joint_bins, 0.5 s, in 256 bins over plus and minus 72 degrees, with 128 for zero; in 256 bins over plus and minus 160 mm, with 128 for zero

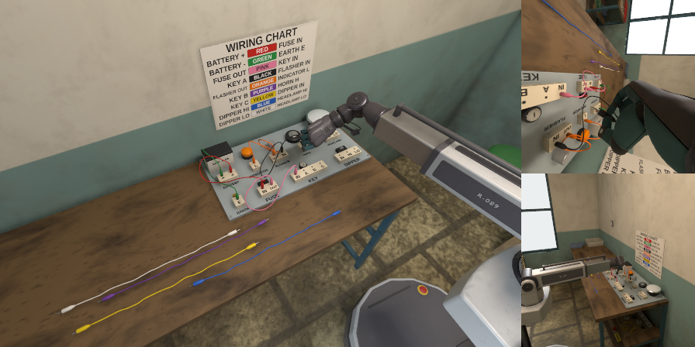R joints -12 90 155 55 -72 -139, 722 297 178, 61 41 -68, -57 82 -1, 0, tips 18 37 104, 20 56 103, 7 33 70, -8 29 64, -17 31 56. Torso joints 626. Base. Camera 119 691 841, 61 -23 -76, -38 -92 -3

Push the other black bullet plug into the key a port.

128 127 128 128 128 127 0 128 128 128 128 128 128 128 128 128 128 128 128 128 128 128 89 128 128 128
